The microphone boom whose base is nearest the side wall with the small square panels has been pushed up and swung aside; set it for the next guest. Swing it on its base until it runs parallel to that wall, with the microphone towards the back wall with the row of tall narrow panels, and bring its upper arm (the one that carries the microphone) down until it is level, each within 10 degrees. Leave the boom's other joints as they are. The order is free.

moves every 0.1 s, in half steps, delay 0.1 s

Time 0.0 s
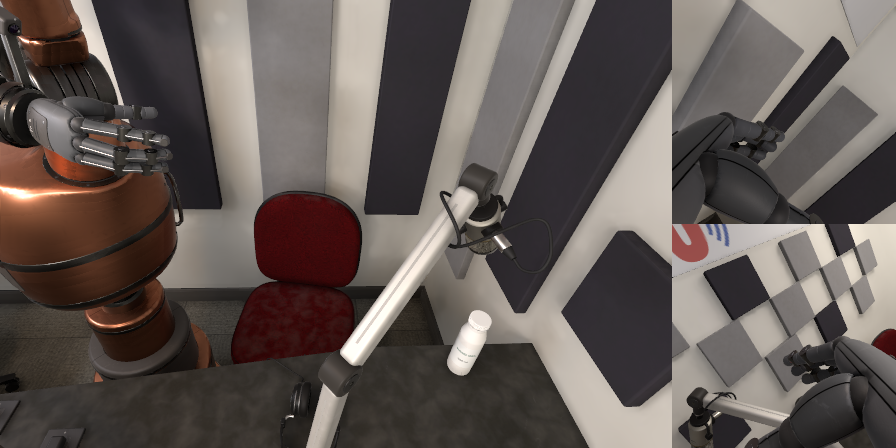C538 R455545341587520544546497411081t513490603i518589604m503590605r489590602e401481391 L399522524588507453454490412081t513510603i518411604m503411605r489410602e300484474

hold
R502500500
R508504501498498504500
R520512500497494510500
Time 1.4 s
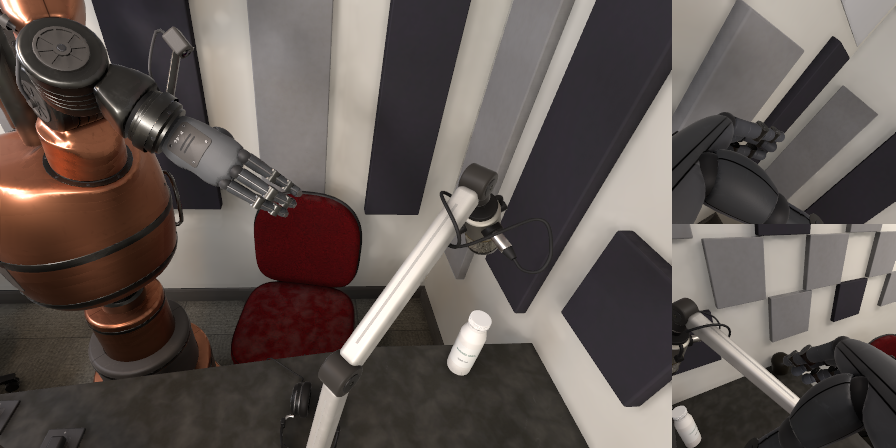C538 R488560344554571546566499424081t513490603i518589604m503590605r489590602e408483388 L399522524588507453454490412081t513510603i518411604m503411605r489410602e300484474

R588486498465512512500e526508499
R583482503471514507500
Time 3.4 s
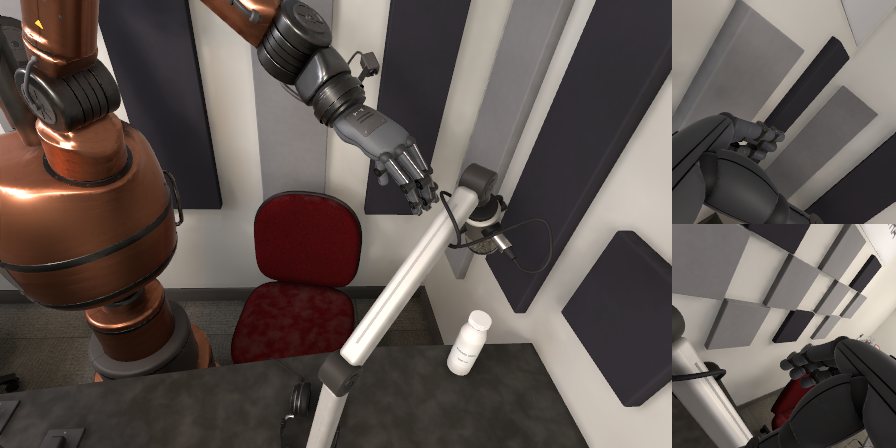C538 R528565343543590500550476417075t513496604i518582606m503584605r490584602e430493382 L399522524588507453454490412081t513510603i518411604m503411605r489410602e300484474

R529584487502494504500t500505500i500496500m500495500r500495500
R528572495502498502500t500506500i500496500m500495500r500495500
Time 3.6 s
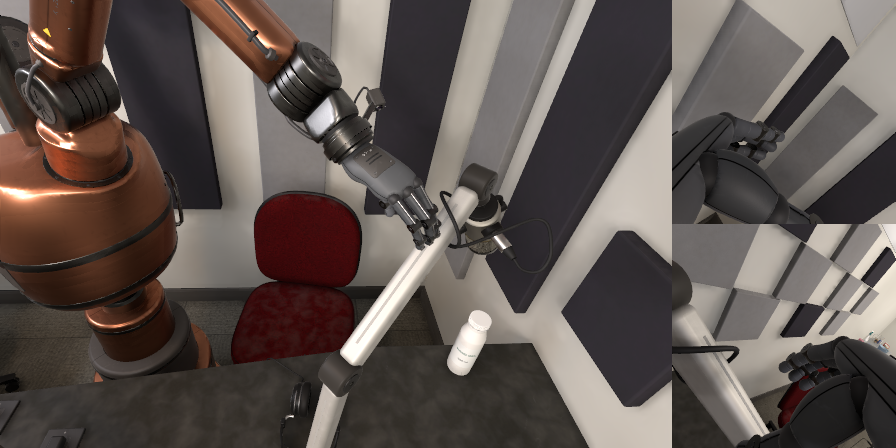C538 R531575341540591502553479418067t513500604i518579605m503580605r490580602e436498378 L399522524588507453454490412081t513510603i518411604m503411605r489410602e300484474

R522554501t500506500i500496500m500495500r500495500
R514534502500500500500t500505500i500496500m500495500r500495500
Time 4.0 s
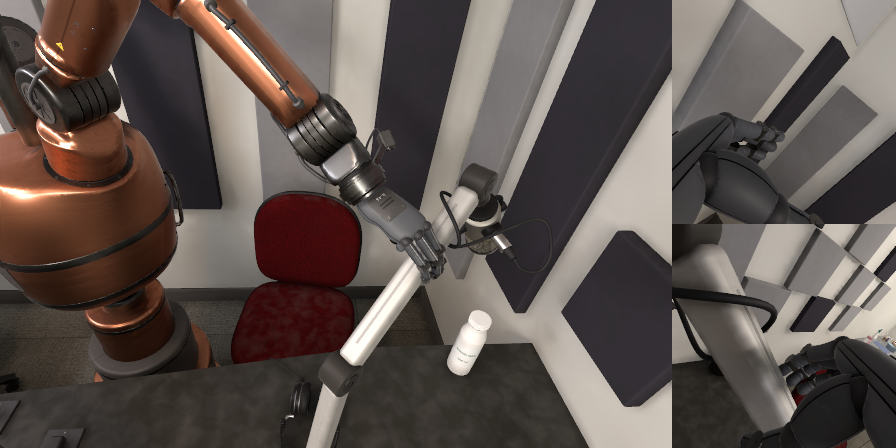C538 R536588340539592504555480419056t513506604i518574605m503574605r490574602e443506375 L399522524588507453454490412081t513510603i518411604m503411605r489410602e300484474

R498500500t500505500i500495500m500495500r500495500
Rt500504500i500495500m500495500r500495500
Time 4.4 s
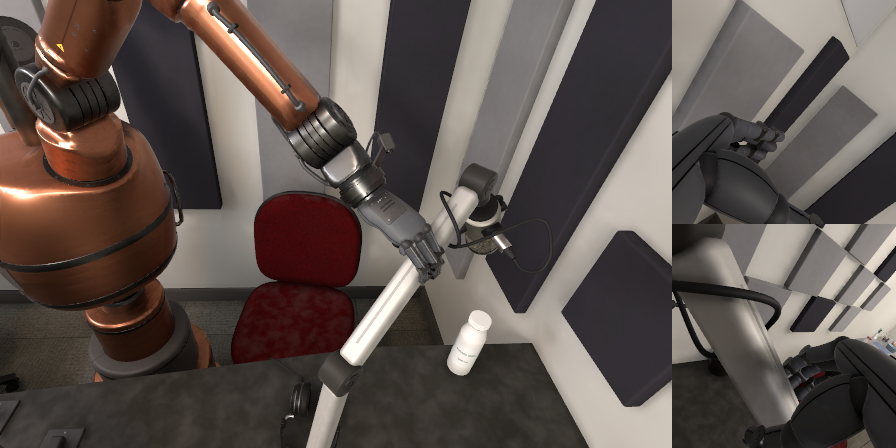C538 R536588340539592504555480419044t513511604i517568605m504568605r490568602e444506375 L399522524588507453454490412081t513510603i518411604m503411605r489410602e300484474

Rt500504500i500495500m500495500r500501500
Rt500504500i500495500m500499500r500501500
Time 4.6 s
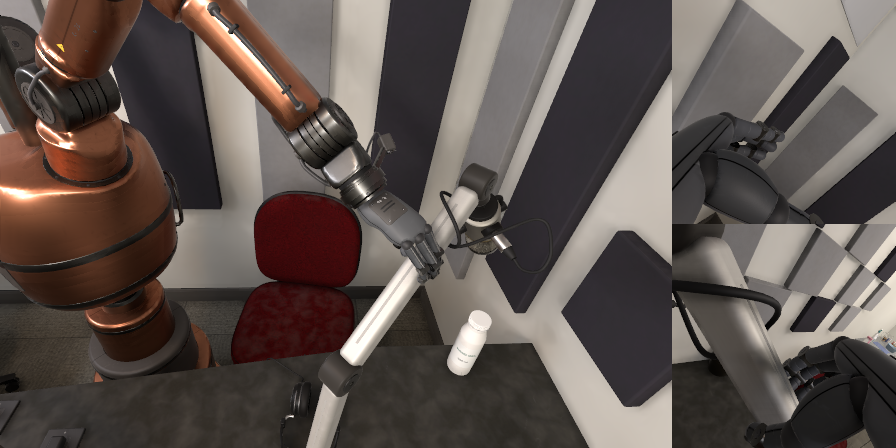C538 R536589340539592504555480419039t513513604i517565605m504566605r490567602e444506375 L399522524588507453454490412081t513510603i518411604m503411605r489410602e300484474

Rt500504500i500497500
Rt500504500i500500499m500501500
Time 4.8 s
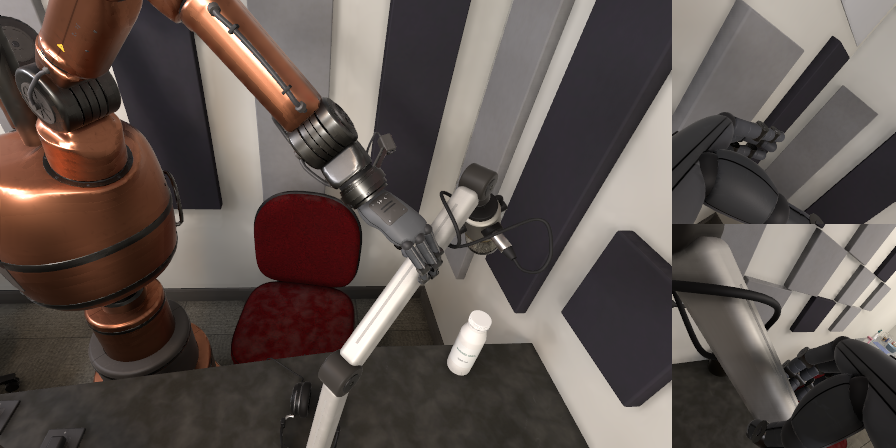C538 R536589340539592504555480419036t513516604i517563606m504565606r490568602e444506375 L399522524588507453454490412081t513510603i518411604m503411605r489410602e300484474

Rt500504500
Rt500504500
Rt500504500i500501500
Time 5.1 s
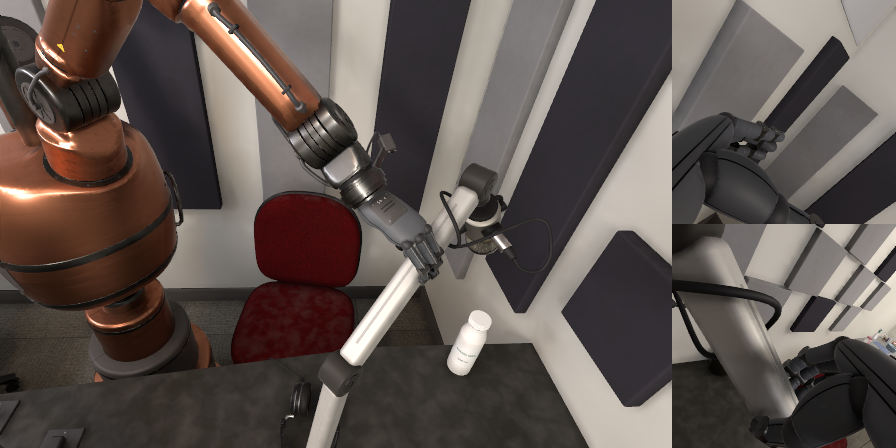C538 R536589340539592504555480419032t513520604i518564605m504566606r490568602e444506375 L399522524588507453454490412081t513510603i518411604m503411605r489410602e300484474

R500498500
Rt500505499i500497500m500497499r500499500
R498500502500498500500t501517494i500489498m500493498r500497500
R495504513496492504500t503529488i500483496m500489497r500495499
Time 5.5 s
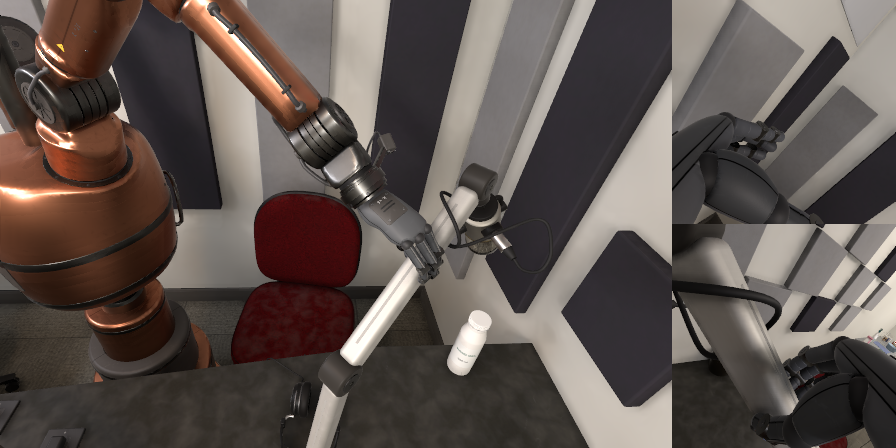C538 R536589340539592504555480419031t513521605i518565605m504566606r490568602e444506375 L399522524588507453454490412081t513510603i518411604m503411605r489410602e300484474

R489512525493486507500t503529487i499482496m500489497r500495499
R477522547487478512500t503527488i499480495m500487497r500494499
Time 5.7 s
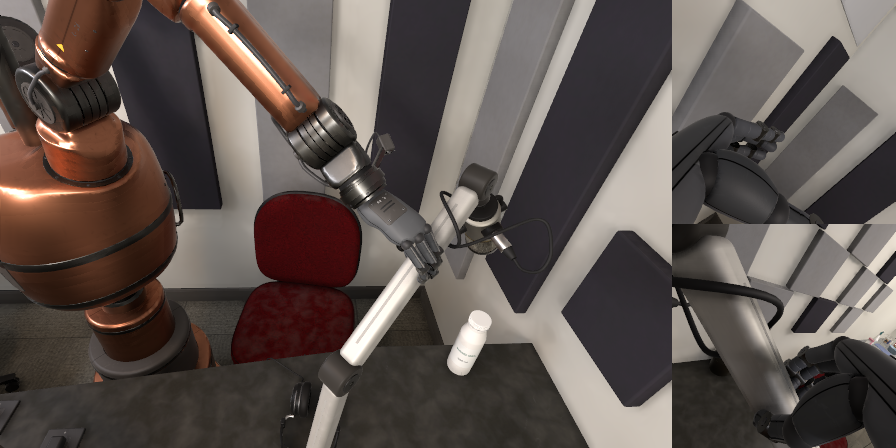C538 R536589341538592503557480420028t513525603i518564605m503566605r490568602e443506375 L399522524588507453454490412081t513510603i518411604m503411605r489410602e300484474

R465532562484472516500t503525489i499479495e492492499
R457540567484470516500t502524490i500478495
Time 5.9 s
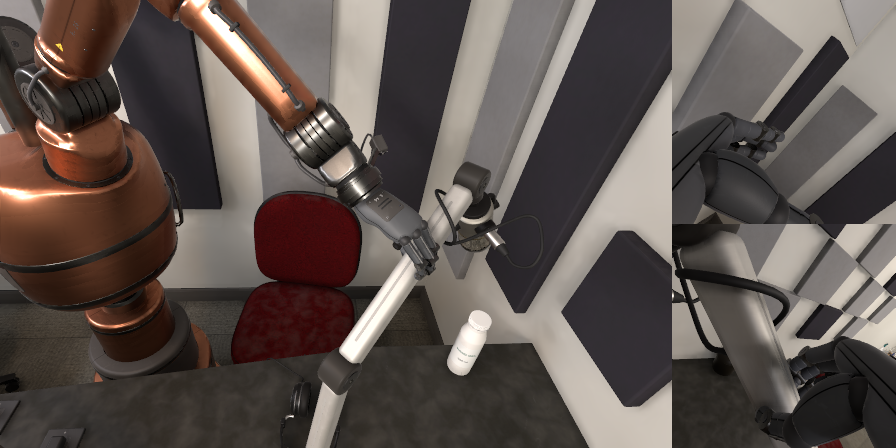C538 R534590344535594501563478426027t514527603i517566605m503567605r489568602e443505375 L399522523588507453454490412081t513510603i518411604m503411605r489410602e300484474

R451544562481470514500m501485496
R444546557481470514500
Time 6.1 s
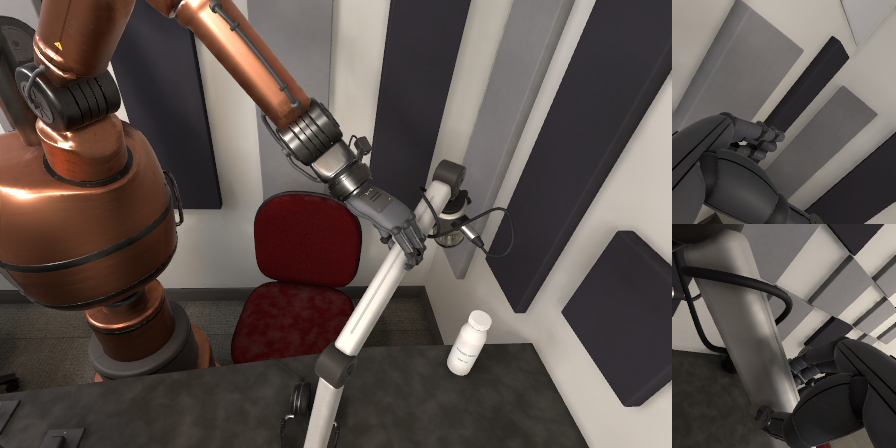C538 R531593351530595498572476435027t514527603i518566605m503567605r489568602e441504375 L399522524588507453454490412081t513510603i518411604m503411605r489410602e300484474

R439548551481470514500
R435548546479470512500
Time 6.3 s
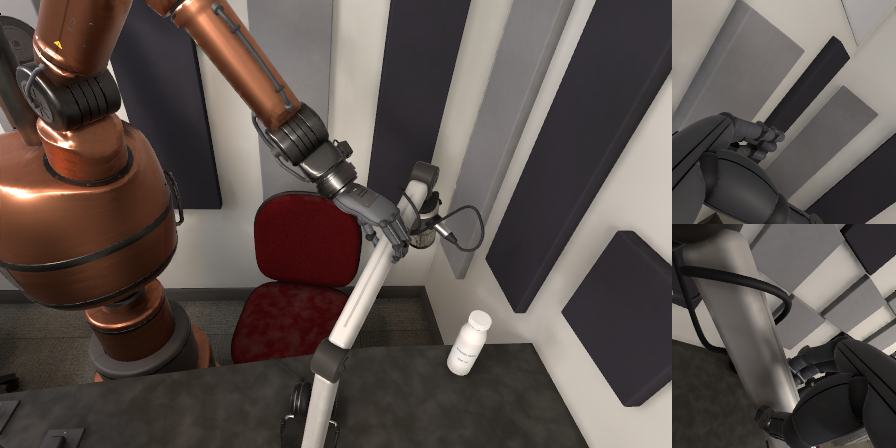C538 R526597357526596494580475446027t514527603i518566605m504567605r489568602e440503375 L399522524588507453454490412081t513510603i518411604m503411605r489410602e300484474

R430548540477472511500
R427550532477472511500
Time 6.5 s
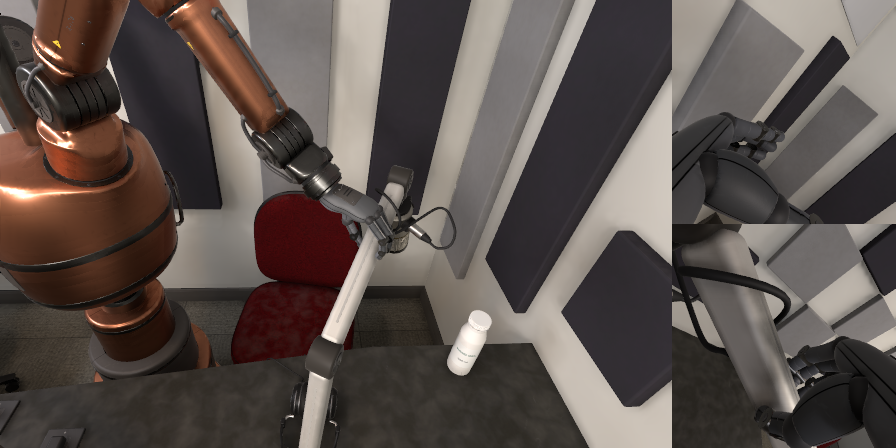C538 R520601362523597489587474457027t514527603i518566605m504567605r489568602e440502375 L399522524588507453454490412081t513510603i518411604m503411605r489410602e300484474

R423550527479470508500
R420550521479470506500
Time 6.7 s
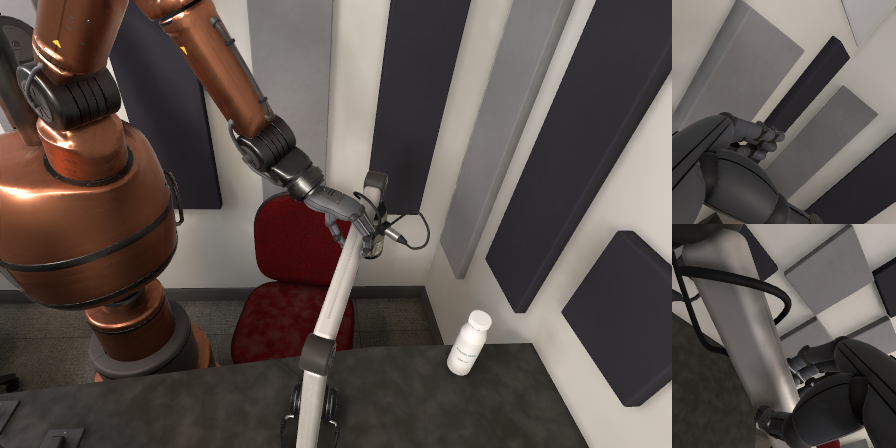C538 R513605365522596483592474470027t514527603i518565605m504567605r489568602e440502375 L399522524588507453454490412081t513510603i518411604m503411605r489410602e300484474

R419550513477472507500
R422548507478474504500e509524475
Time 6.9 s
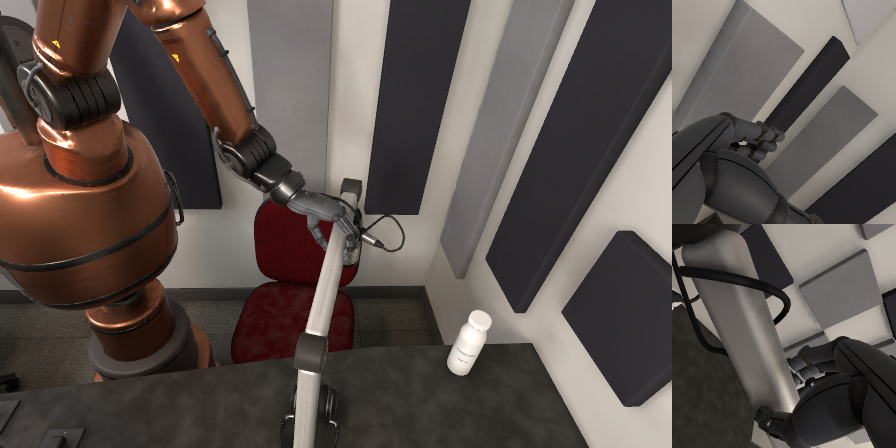C538 R506610368523595477595473483027t514527603i518566605m504567605r489568602e440503374 L399522524588507453454490412081t513510603i518411604m503411605r489410602e300484474

R428544502480476502500
R441536497484482502500
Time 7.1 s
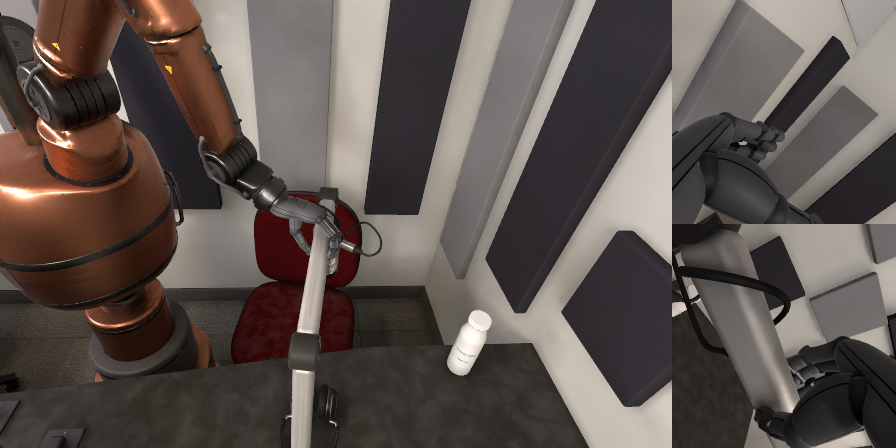C538 R498614370524593472596473495027t514526603i518565605m504567605r489568602e441505372 L399522524588507453454490412081t513510603i518411604m503411605r489410602e300484474

R457526495490488501500
R475516493
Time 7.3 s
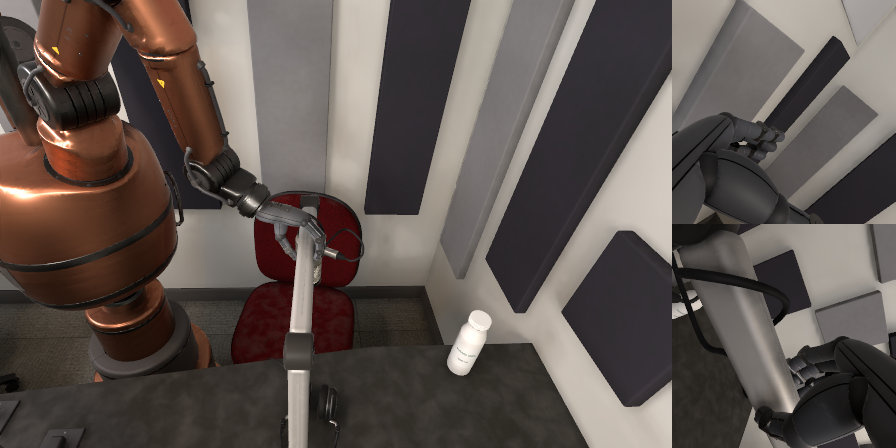C538 R493617370526591468596474505027t514526603i518565605m504566605r489568602e442507370 L399522524588507453454490412081t513510603i518411604m503411605r489410602e300485474

R487510493498500502500
hold
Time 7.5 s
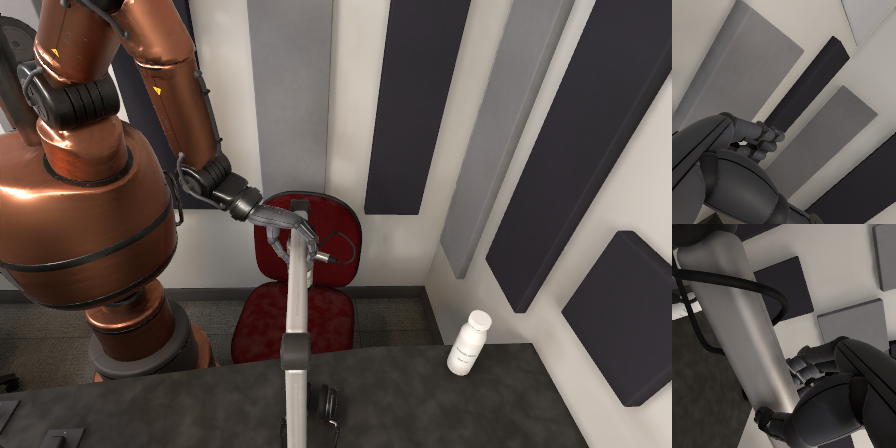C538 R490618370527590467596474508027t513526603i518565605m504566605r489568602e442508369 L399522524588507453454490412081t513510603i518411604m503411605r489410602e300485474

hold
R495504494t501519493i499484497m500490498r501495499
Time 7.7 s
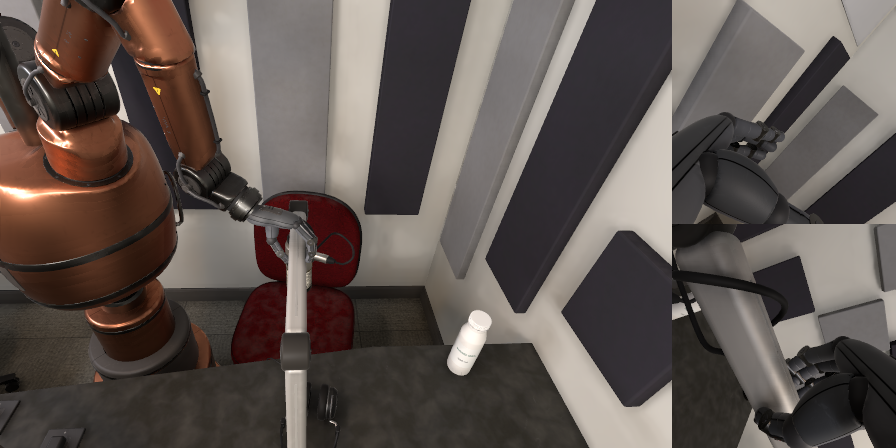C538 R490619370527590466596474508027t513526603i518564605m504566605r489568602e442508369 L399522524588507453454490412081t513510603i518411604m503411605r489410602e300484474

R496502496t500507498i500495499m500497499r500498500
R496498496t500499500i500501500m500501500r500501500
R498492498t500497500i500503500m500503500r500504500
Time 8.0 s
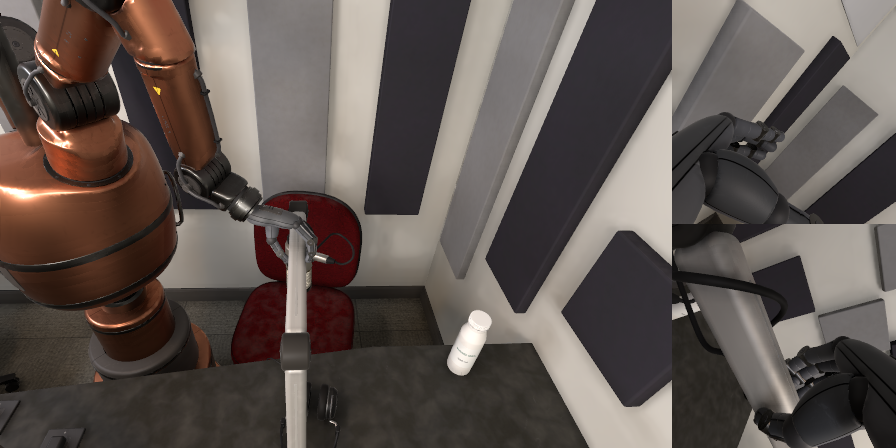C538 R490619370527590466596474508028t513525603i518565605m504566605r490568602e442508369 L399522524588507453454490412081t513510603i518411604m503411605r489410602e300485474

R498484498t500495500i500505500m500505500r500505500
R500472500t500477501i500517500m500515500r500516500
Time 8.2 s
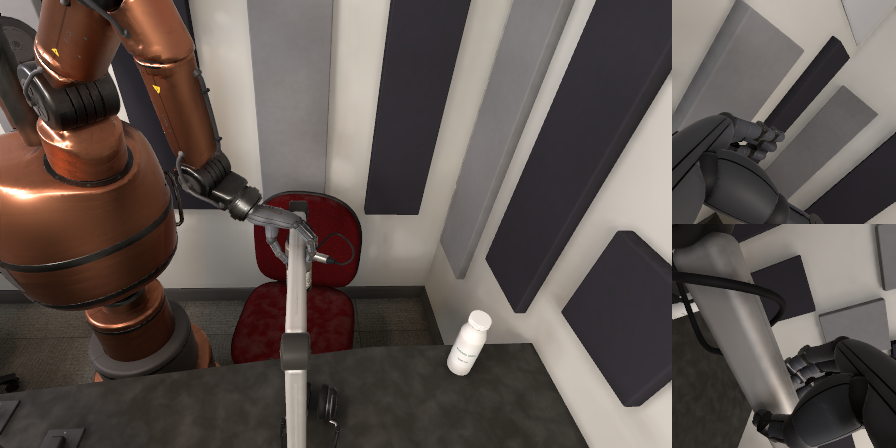C538 R490618370526590466597475508031t513523604i518567605m504568606r490570602e441508369 L399522524588507453454490412081t513510603i518411604m503411605r489410602e300485474

R504454502t500467500i500522499m500521500r500518500
R506436501t500473499
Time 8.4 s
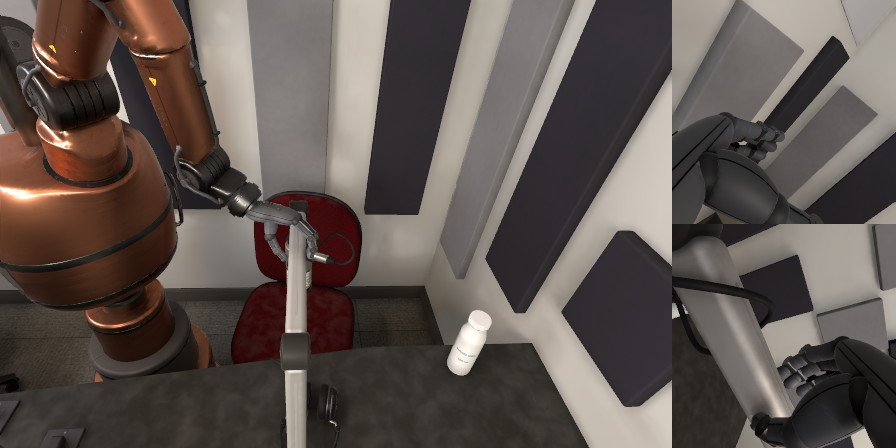C538 R490615370526590466596475507043t513517604i518573606m504573606r490575603e440505371 L399522524588507453454490412081t513510603i518411604m503411605r489410602e300485474

R508420501t499485498m499509499r500507499
R508410501i499501500
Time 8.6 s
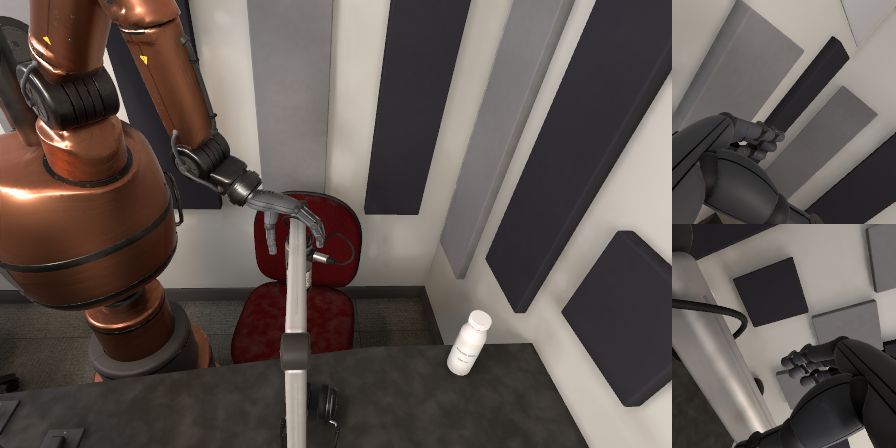C538 R490608370526590466596475507081t513494605i519588604m504587606r490588602e435499375 L399522524588507453454490412081t513510603i518411604m503411605r489410602e300484474

R508412501r500501500
R506426499
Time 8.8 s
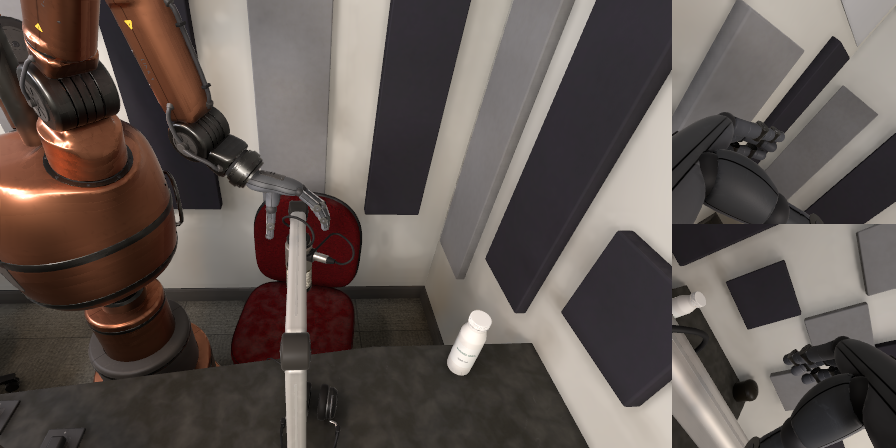C538 R492599370526590466596475507081t513490604i518590604m503590605r490590602e427492381 L399522524588507453454490412081t513510603i518411604m503411605r489410602e300484474

R504458500
hold
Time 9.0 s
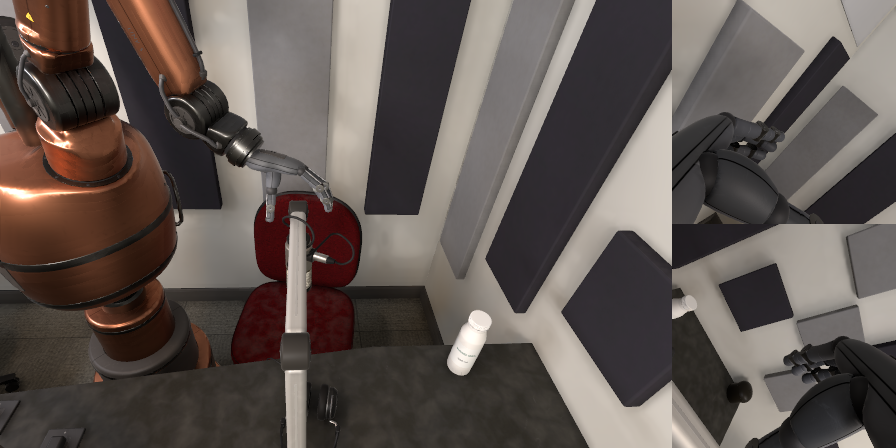C538 R492590370527590466596474507081t512490603i518589604m503590605r490590602e420487386 L399522524588507453454490412081t513510603i518411604m503411605r489410602e300484474

hold
R502500498
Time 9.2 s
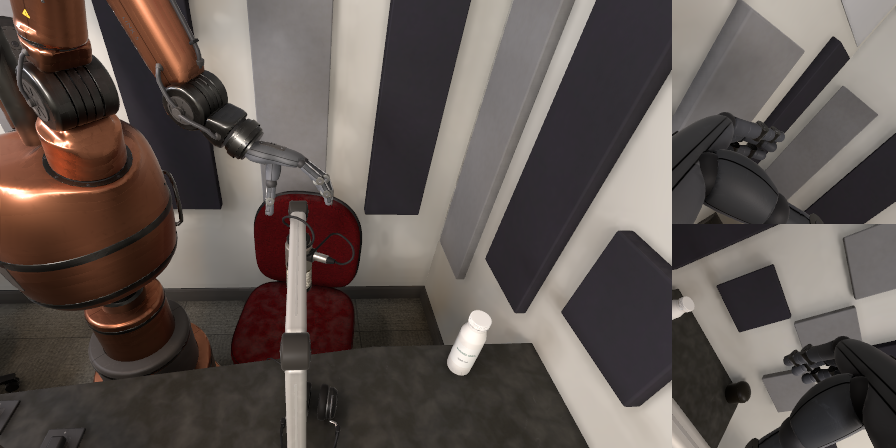C538 R492588370526590466596475507081t512490603i518589604m503590605r490590602e418486387 L398522524588507453454490412081t513510603i518411604m503411605r489410602e300484474

hold
hold
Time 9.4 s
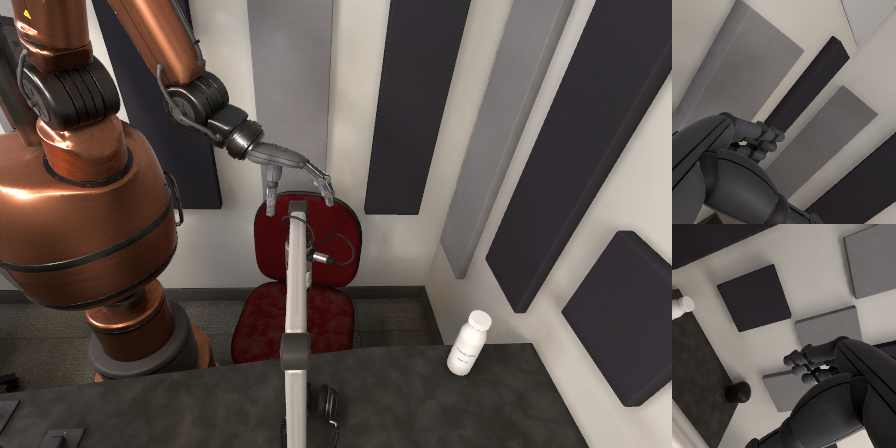C538 R493589370526590466596475507081t512490603i518589604m503590605r490590602e418486387 L399522524588507453454490412081t513510603i518411604m503411605r489410602e300484474

hold
hold
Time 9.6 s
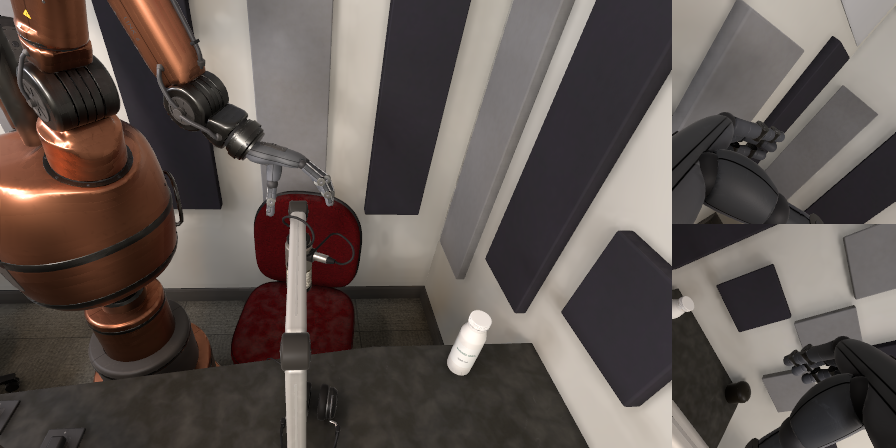C538 R493588370526590466596475507081t512490603i518589604m503590605r490590602e418486387 L399522524588507453454490412081t513510603i518411604m503411605r489410602e300484474

hold
hold
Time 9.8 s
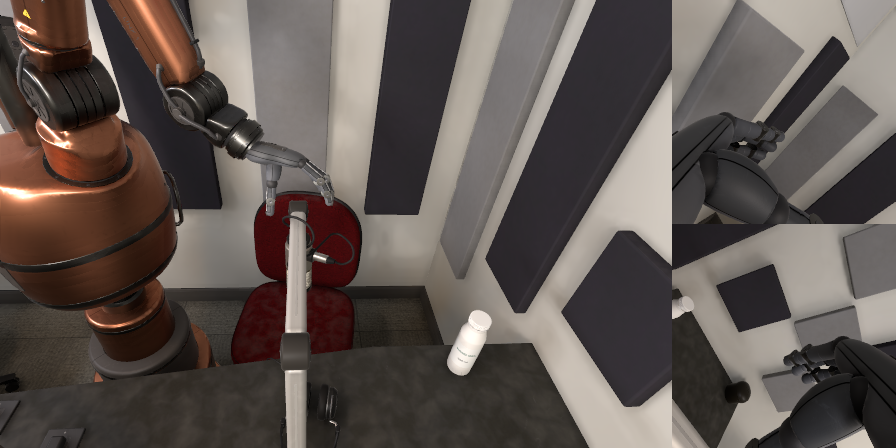C538 R492588370526590466596475507081t512490603i518589604m503590605r490590602e418486387 L399522524588507453454490412081t513510603i518411604m503411605r489410602e300484474

hold
hold
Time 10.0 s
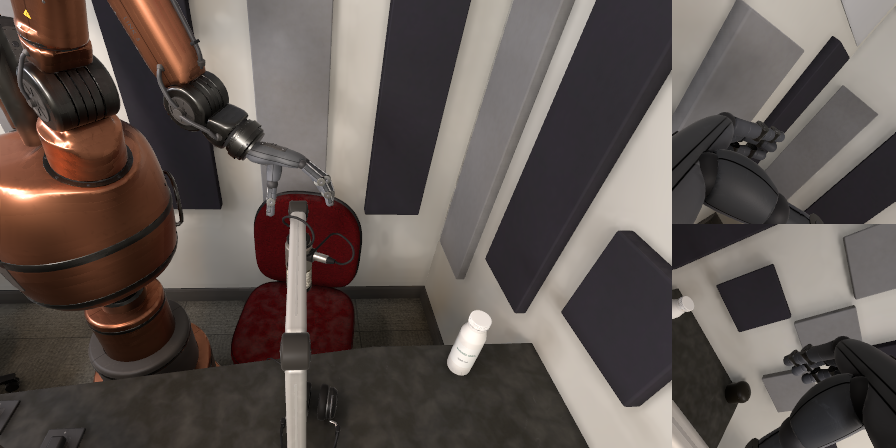C538 R493588370526590466596475507081t512490603i518589604m503590605r490590602e418486387 L399522524588507453454490412081t513510603i518411604m503411605r489410602e300484474

hold
hold
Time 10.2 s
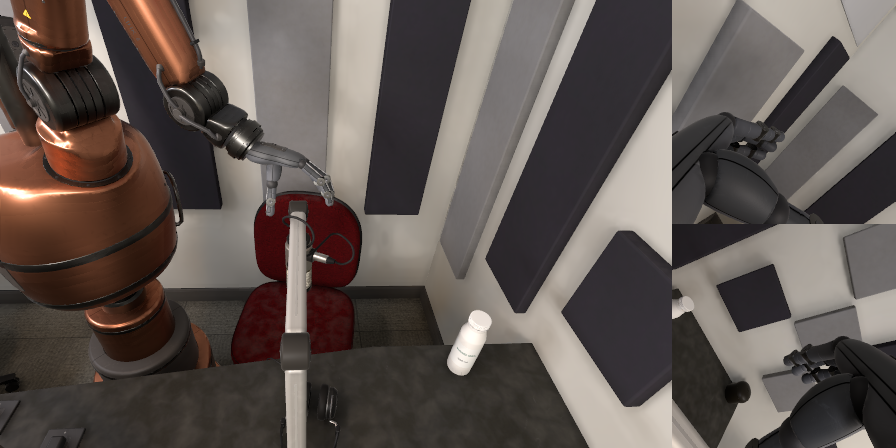C538 R492588370526590466596475507081t512490603i518589604m503590605r490590602e418486387 L399522524588507453454490412081t513510603i518411604m503411605r489410602e300484474

hold
hold
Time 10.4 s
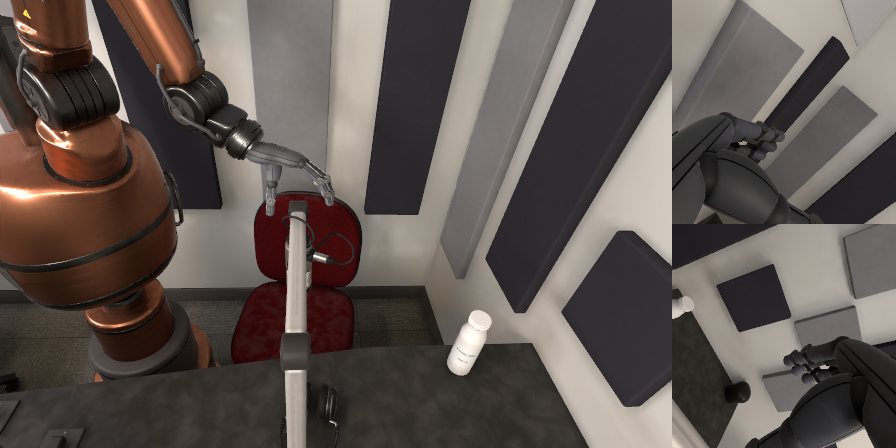C538 R493588370526590466596475507081t512490603i518589604m503590605r490590602e418486387 L399522524588507453454490412081t513510603i518411604m503411605r489410602e300484474

hold
hold
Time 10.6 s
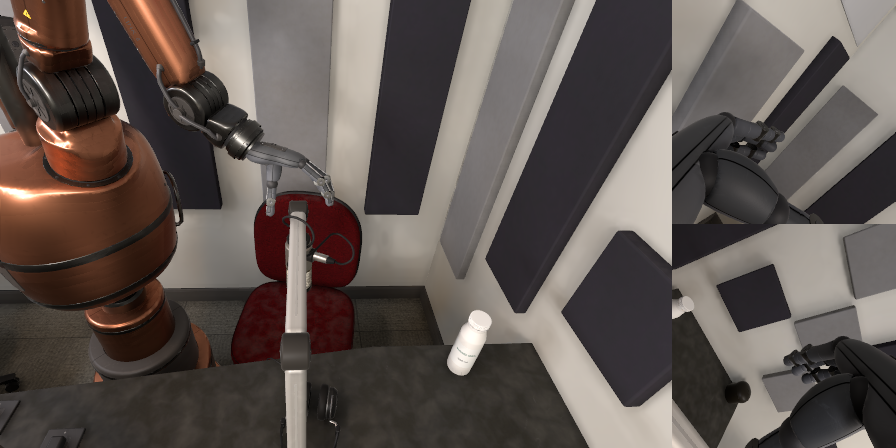C538 R493588370526590466596475507081t512490603i518589604m503590605r490590602e418486387 L399522524588507453454490412081t513510603i518411604m503411605r489410602e300484474

done
